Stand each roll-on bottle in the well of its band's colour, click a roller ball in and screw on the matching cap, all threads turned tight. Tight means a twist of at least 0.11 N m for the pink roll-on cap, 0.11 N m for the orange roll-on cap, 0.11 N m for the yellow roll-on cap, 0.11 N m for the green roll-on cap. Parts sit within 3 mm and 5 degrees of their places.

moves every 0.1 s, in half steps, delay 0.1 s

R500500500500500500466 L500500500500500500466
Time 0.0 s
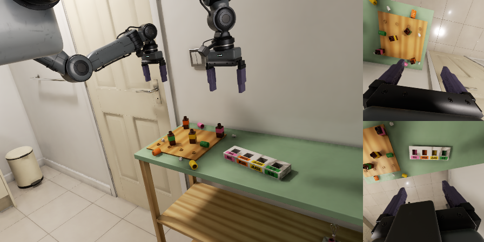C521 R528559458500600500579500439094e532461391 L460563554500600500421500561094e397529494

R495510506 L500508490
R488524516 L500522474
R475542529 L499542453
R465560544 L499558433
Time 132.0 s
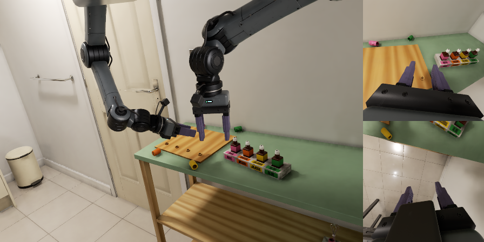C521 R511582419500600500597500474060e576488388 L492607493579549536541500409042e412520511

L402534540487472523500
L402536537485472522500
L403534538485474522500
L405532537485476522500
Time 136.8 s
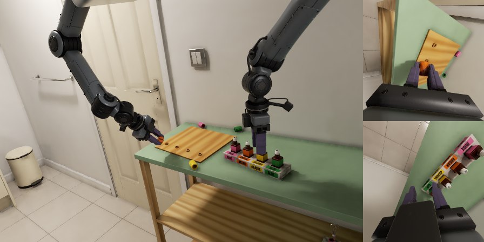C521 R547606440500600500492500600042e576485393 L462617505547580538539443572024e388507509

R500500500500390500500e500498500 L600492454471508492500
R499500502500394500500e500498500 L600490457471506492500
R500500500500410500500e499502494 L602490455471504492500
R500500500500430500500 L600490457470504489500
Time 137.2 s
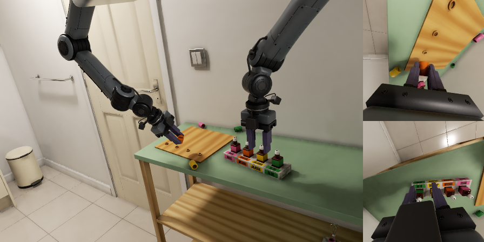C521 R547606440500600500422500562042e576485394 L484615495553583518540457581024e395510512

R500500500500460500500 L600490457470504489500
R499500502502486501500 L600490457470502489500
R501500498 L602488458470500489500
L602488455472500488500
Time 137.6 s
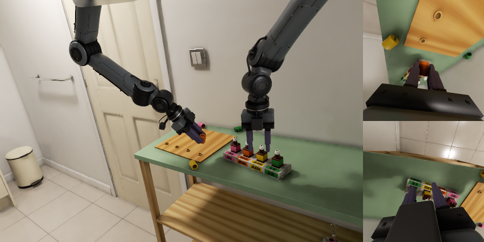C521 R547606440500600500405500532042e576484394 L507613486560580499539472588024e405516512

L602486458472500488500
L599486458472498488500
L597486462472498488500
L588488463476498489500
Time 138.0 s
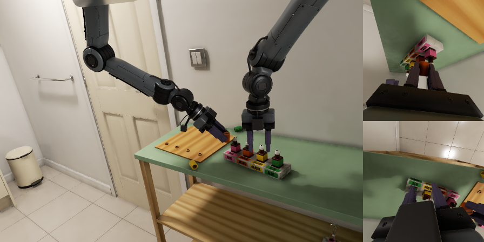C521 R547606440500600500405500532042e577484394 L529610476567573483536488593024e418523508

L564492474482498491500
L539494483489498494500
L518496494494498498500
hold
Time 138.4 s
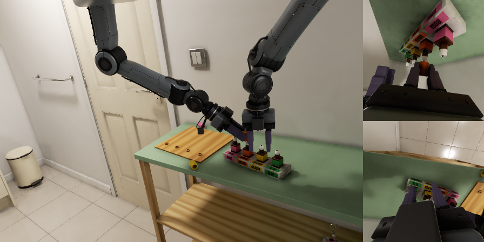C521 R547606440500600500405500533042e577484394 L544608470572565474534499594024e429527504

hold
hold
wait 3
L499510502
L499520502
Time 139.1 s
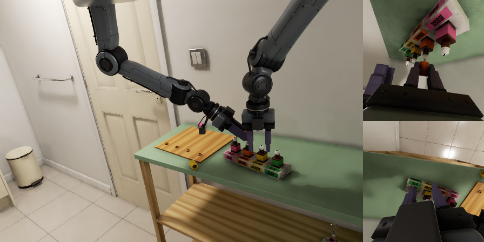C521 R547606440500600500405500533042e577484394 L544608469572564474534500594024e429527503

L500524500
L500524500
L500520500
L500514500
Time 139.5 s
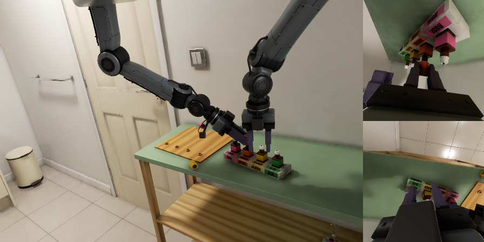C521 R547606440500600500405500533042e577484394 L544613470572564474534500594024e431527502

L500508500
L499504502502500501500
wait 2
L499504502500500500512
hold
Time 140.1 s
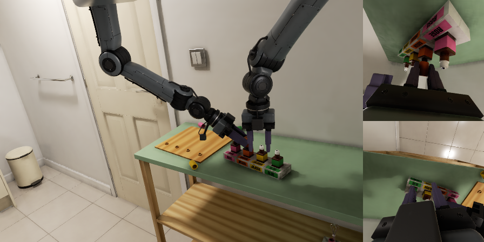C521 R547606440500600500405500533042e577484394 L544614470572564474534500594024e432527502

hold
hold
hold
hold
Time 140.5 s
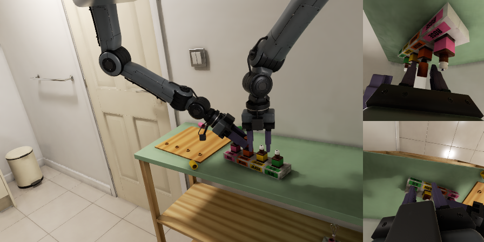C521 R547606440500600500405500533042e577484394 L544615470572564474534500594036e432527502

hold
hold
L498484499
L496468499500502500500
L479470501500510503500
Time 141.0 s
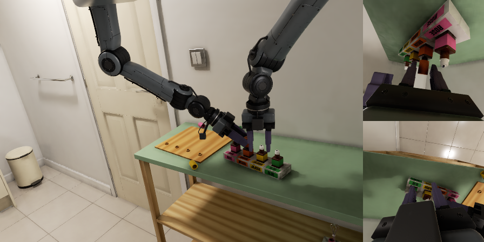C521 R547606440500600500405500533042e577484394 L544612469572564474534500594036e432527502

R498500506 L460480502502520504507
R495496532 L443496501503528505500
R493492561 L432510499502536507500
R493494583 L428516501503538505500
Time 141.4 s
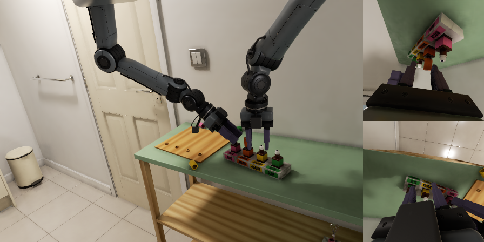C521 R547606444500600500405500533042e576484396 L534609469564567463550500587043e426525509

R492498591 L428516501503538505500
R491504585 L424516499503538505500
R493512576 L426516500503538505500
R495526555 L428516501505538507500
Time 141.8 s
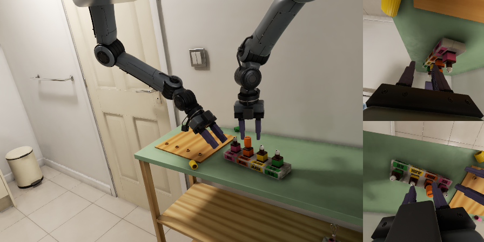C521 R545606463500600500405500533042e570487410 L518613470549571449572500569043e424520520

R496536535 L426516503506538505500
R499536514 L425516502505536504500
R500526503 L426518500505536504500
R501514498 L436524503505534504500
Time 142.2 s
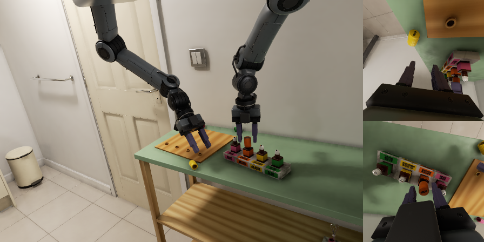C521 R544613470500600500405500533042e561492418 L501616470531575441589500546043e424517527

L448530502505528504500
L468522502503516502500
hold
hold
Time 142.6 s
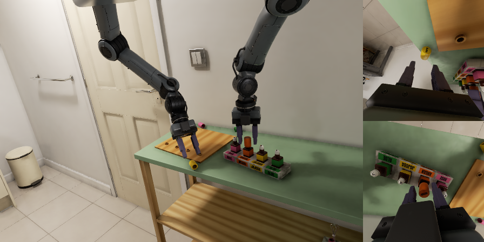C521 R544614469500600500405500533042e561493418 L492621471519577439595501531043e426516529

R500500500
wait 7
R500500500500500500488
hold
hold
hold
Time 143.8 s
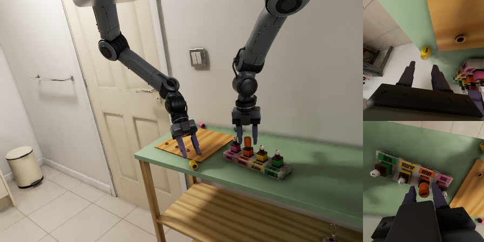C521 R544614469500600500405500533041e561493418 L492621471519577439595501531043e427516529

hold
hold
R500500500500500500485
hold
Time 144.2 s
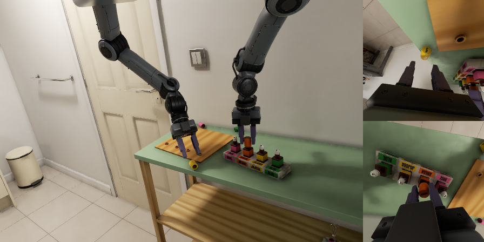C521 R544614469500600500405500533024e561493418 L492621471519577439595501531043e427516529

hold
hold
R500500500500508500500
R500502500500520500500
R500502500500546500500
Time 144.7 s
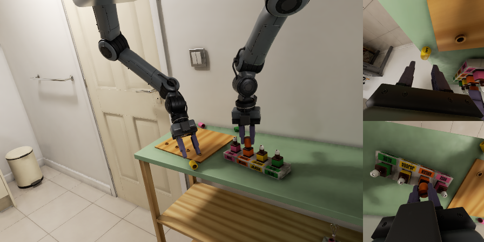C521 R544614470500600500406500535024e561493418 L492621471519577439595501531043e427516529

R500502500500580500500
R500502500500600500500
R500502500500606500500
R500502500500606500500
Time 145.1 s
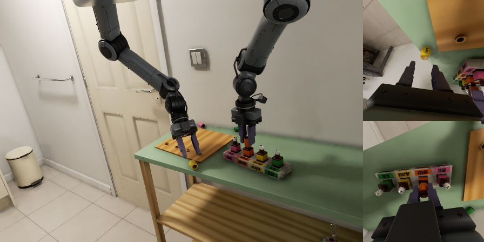C521 R544614470500600500445500584024e558499412 L492621471519577439595501531043e427516529

R500502500500606500500
R500502500500608500500
R500502500500608500500
R500502500500606500500e482526478
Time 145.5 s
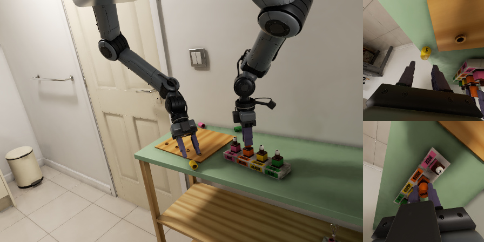C521 R544614470500600500524500597024e554507406 L492621471519577439595501531043e427516529

R501502498500606500500
R501502498500606500500
R500502497500606500500
R498502499500606500500
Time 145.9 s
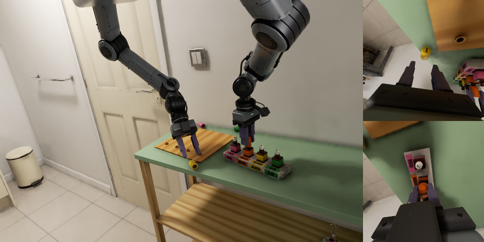C521 R544615470500600500582500557024e551511402 L492621471519577439595501531043e427516529

R498502499500606500500
R500502500500606500500
R500502500499606502500
R498502499499606502500e460522486
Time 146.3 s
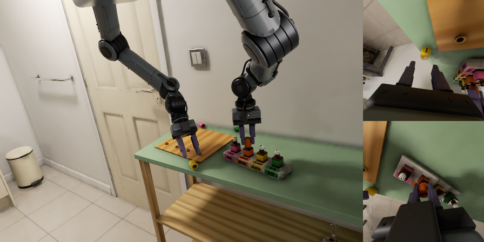C521 R544615470500600501598500480024e543518397 L492621471519577439595501531043e427516529

R498502499500606500500
R498502499500606500500
R498502499500606500500
R498502499500604500500
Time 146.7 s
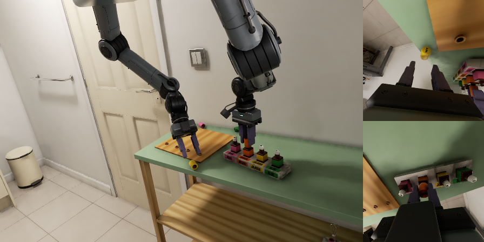C521 R544615470500600501543500410024e530524392 L492621471519577439595501531043e427516529

R498502499500606500500
R498502499499606502500e454512497
R498502499499606502500
R498502499498606499500
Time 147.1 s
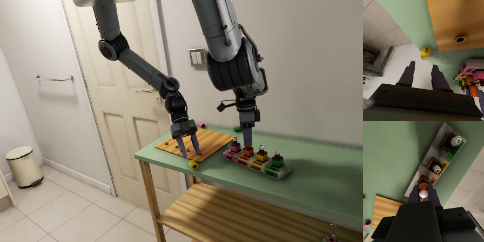C521 R544615470500600501474500403024e522527390 L492621471519577439595501531043e427516529

R497502500498606499500
R498502499500588500500
R498502499500558500500
R500502500500532500514
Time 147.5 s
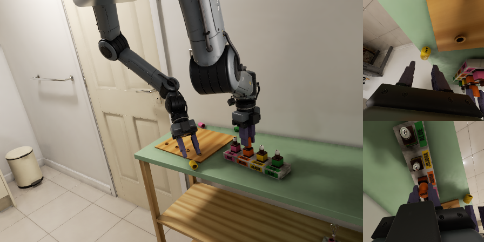C521 R544615469500600500415500448024e512528391 L492621471519577439595501531043e427516529

hold
hold
hold
hold
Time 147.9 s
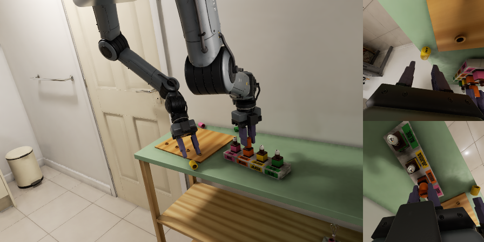C521 R544615469500600500408500461024e511528391 L492621471519577439595501531043e427516529

R499498504
R501496506500500500500
R500498503
hold
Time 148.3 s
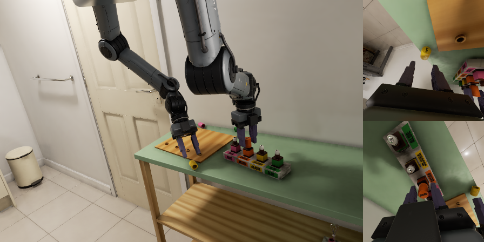C521 R544615469500600500408500461038e511528391 L492621471519577439595501531043e427516529

hold
R499500502500486500500
R499500502500466500500e519500495
R502500501500436500500
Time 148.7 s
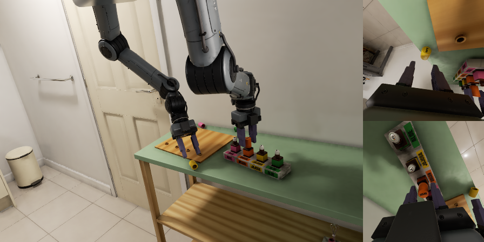C521 R544615470500600500411500454038e511528392 L492621471519577439595501531043e427516529

R503500500500408500500
R500500500500396500500
R498500499500394500500
R501500498499394502500e549488506
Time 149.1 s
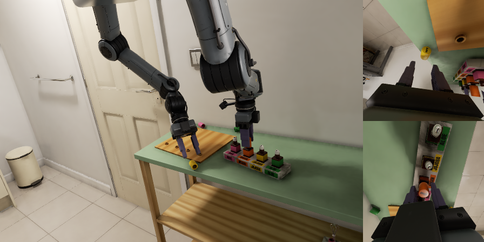C521 R544615470501600500471500404038e521527390 L492621471519577439595501531043e427516529

R501500498499394502500
R502500501500396503500
R499500502500396503500e553478517
R500500500500394500500
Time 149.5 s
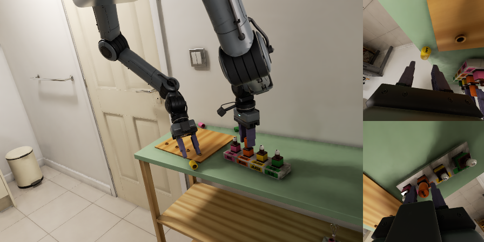C521 R544615470500600500541500409038e529524392 L492621471519577439595501531043e426516529

R503498500500394500500
R500500500499394502500
R500500500499394502500
R499500502500396500500
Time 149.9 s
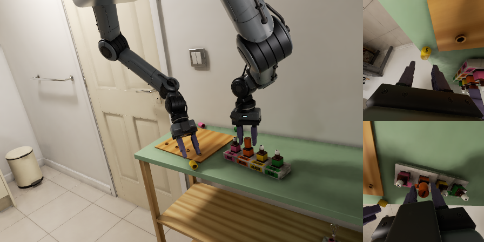C521 R544615470500600500595500467038e540519396 L492621471519577439595501531043e427516529

R500500500500396500500
R500500500500394500500e537468527
R502498501500394500500
R500498500499394502500
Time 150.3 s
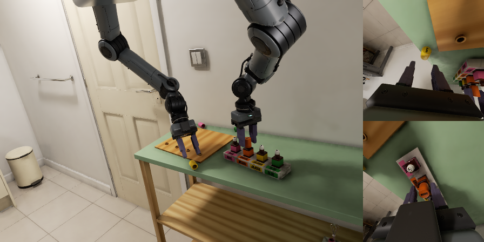C521 R544615470501600500589499546038e549513401 L492621471519577439595501531043e427516529

R497500500499394502500
R499500502500394500500
R500500500500394500500
R500500500500394500500
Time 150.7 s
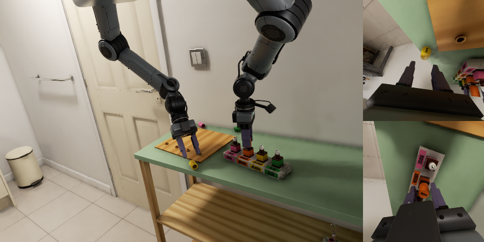C521 R544615470500600500527500596038e554506406 L492621471519577439595501531043e427516529

R500498500500394500500
R500498500500394500500
R500500500500396500492
R500500500500394500500e511464537
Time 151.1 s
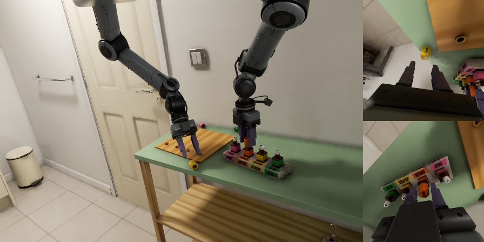C521 R544615469500600500449500586038e558500412 L492621471519577439595501531043e427516529

R499500502500398500500
R502500501500426500500
R501500498499458502500
R500500500499480502500
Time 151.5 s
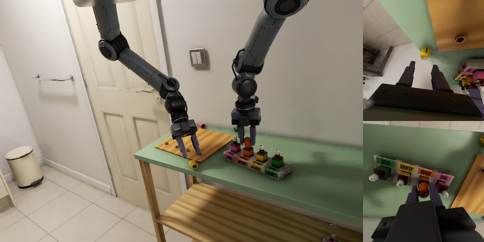C521 R544615469500600500407500537030e560493419 L492621471519577439595501531043e427516529

hold
R500500500
R501500498501502498485
hold
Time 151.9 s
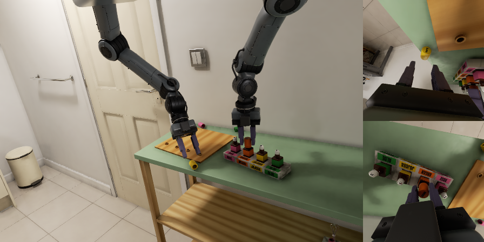C521 R544615469500600500405500532030e560493420 L492621471519577439595501531043e427516529

R500500500500500500500
hold
hold
hold
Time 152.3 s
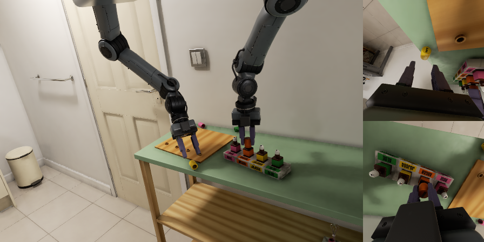C521 R544615469500600500405500532024e560493419 L492621471519577439595501531043e427516529

R500500500500502500500
R499500502500514500500
R500500500500532500500
R500500500500562500500
R500500500500592500500
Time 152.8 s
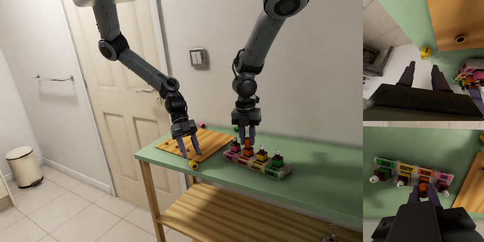C521 R544615470500600500413500549024e560494418 L492621471519577439595501531043e427516529

R500500500500604500500
R500500500500606500500
R500500500502606501500
R500500500500606500500
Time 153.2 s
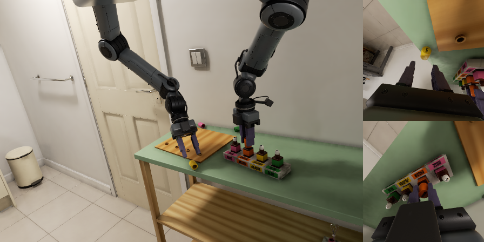C521 R544615470500600500483500599024e557502410 L492621471519577439595501531043e427516529

R500502500500606500500
R500502500500606500500
R501500498500606500500
R501500498500606500500e480526477
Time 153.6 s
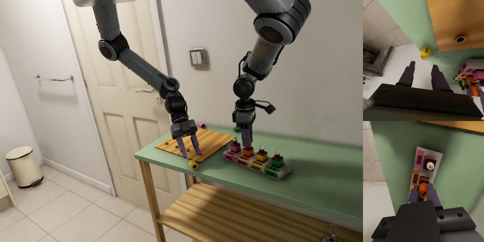C521 R544615470500600500552500585024e554507406 L492621471519577439595501531043e427516529

R501500498500606500500
R500500500498606499500
R500502500498608499500
R500502500500606500500
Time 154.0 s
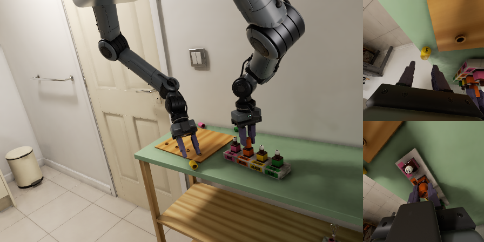C521 R544615470500600500598500521024e548513401 L492621471519577439595501531043e427516529

R500500497500606500500
R500500497500606500500
R500500500500606500500e460522483
R500502500500606500500
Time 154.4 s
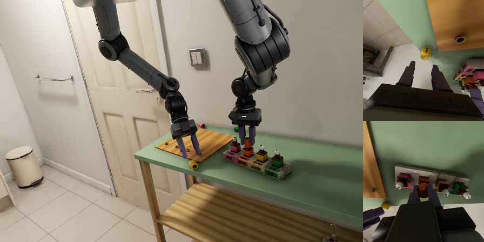C521 R544615470500600500582500442024e539520395 L492621471519577439595501531043e427516529

R498502499500606500500
R498500499500606500500
R498500499500604500500
R498500499499604502500e454514494
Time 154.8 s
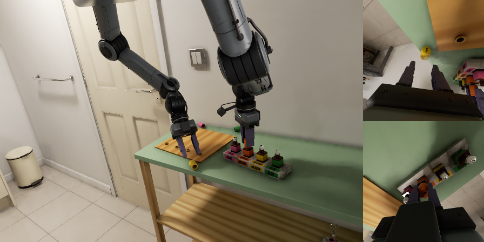C521 R544616470500600501514501401024e529525392 L492621471519577439595501531043e427516529

R497500500499606502500
R497500500498606499500
R497500500498606499500
R499500502500600500500
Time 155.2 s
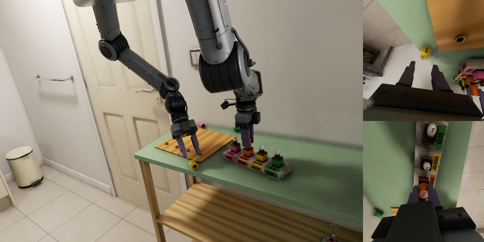C521 R544616469501600500438500422024e518527391 L492621471519577439595501531043e427516529

R499500502500574500500
R499500502500544500514
R499500502500520500500
hold
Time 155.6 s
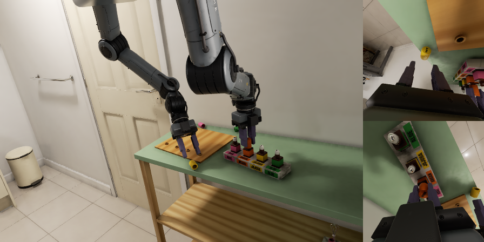C521 R544616469500600500408500460024e511528392 L492621471519577439595501531043e427516529

hold
hold
hold
hold
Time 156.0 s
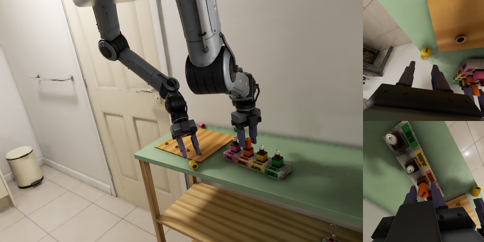C521 R544616469500600500408500461038e511528392 L492621471519577439595501531043e427516529

hold
hold
R500500500500478500500e514500496 L501518498500502500500
R500500500500450500500 L501534496
R502500497500424500500 L504538495500502500500
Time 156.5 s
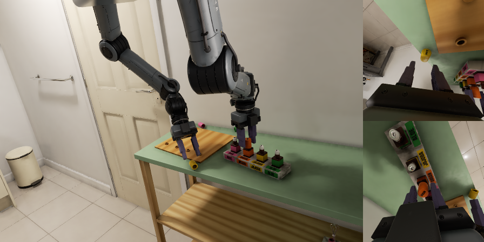C521 R544616470500600500413500450038e512528392 L492624471519577439595501530043e428516528

R501500498499402502500 L500538497500502500460
R500500500499394502500e546492500 L500530500500500500460
R502500501502392501500 L500520500500500500460
R500500500502392501500 L500510503
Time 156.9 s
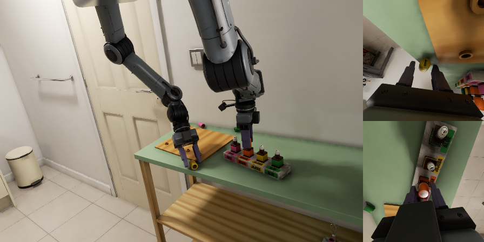C521 R544616469501600500470500405038e520527391 L492631470518576438596501529042e433520524

R500500500499392502500e551482513 L500502503501500498465
R499498502499392502500 L500500500
R502498501499394502500
R500500500500394500500
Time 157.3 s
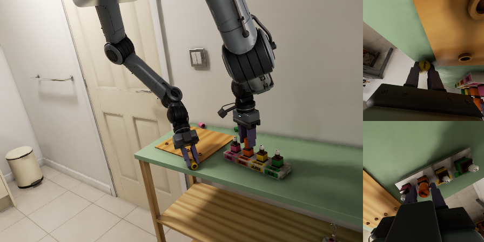C521 R544616470500600500550500414038e531524393 L492632470519577439596500529024e433520524

R500500500500392500500e552472521
R501500498499392502500
R503500500499394502500
R499500502499392502500
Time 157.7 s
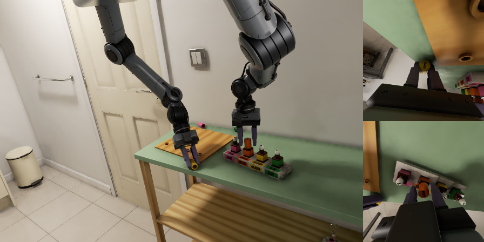C521 R545616469500600500598500479038e542518397 L492632470519577439596500529024e433520524

R499500502500392500500
R500498500500392500500
R500500500499394502500
R499500502499392502500
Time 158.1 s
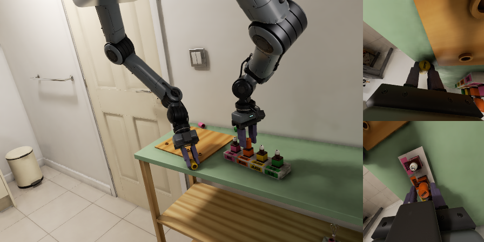C521 R544616469500600500581500558038e550512402 L492632470519577439596500529024e433520524

R499500502500392500500e527466527
R501500498500394500500
R501498498500394500500
R499498502500392500500
